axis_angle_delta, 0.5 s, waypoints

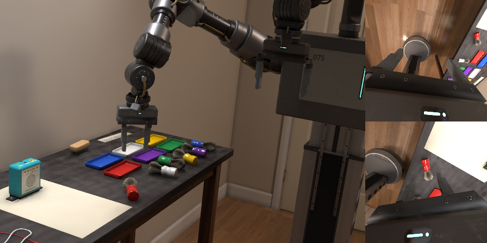R 527 -464 163, 0 0 -100, 64 -77 0, 52. L 449 -86 389, 0 0 -100, 0 -100 0, 110. Camera 1731 254 622, -87 -42 -26, -45 89 9

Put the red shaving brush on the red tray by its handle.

right position: 0.0 0.0 -5.3
left position: 0.0 -0.1 -5.4
